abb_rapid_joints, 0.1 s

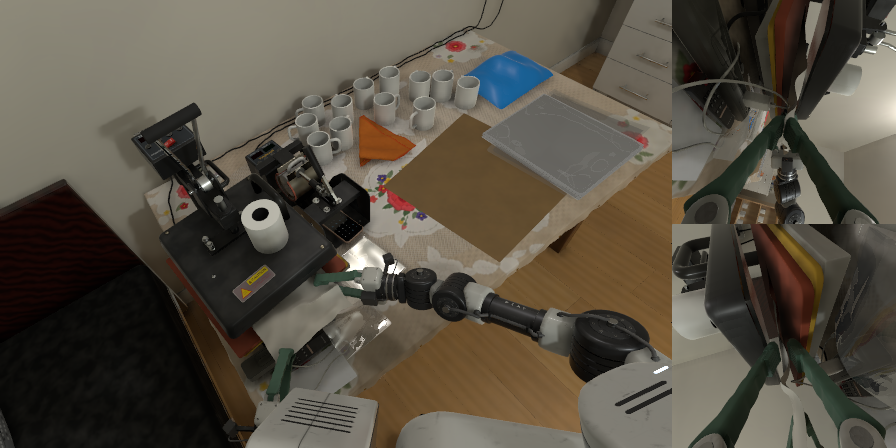R joints 89 -19 -97 46 -3 17 -26, 531 415 899, 4 98 -20, -7 -20 -98, 12. L joints -29 60 -27 132 67 5 -57, 343 457 899, 99 8 -14, 13 5 99, 1. Torso joints 418. Camera 95 205 1779, 57 19 -80, 17 -98 -11
T_ROB_R: MoveAbsJ [88.8,-19.1,-96.8,45.9,-2.8,17.0,-25.8], vmax, fine, tool0;
T_ROB_R: g_MoveTo 12.0;
T_ROB_L: MoveAbsJ [-29.2,60.0,-26.5,131.8,66.8,4.7,-56.6], vmax, fine, tool0;
T_ROB_L: g_MoveTo 1.3;
Set_torso [417.5];

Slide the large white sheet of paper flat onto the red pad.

T_ROB_R: MoveAbsJ [88.6,-19.4,-96.8,45.3,-3.1,17.3,-25.6], vmax, fine, tool0;
T_ROB_R: g_MoveTo 12.5;
T_ROB_L: MoveAbsJ [-29.1,60.0,-26.5,131.7,66.8,4.6,-56.5], vmax, fine, tool0;
T_ROB_L: g_MoveTo 0.2;
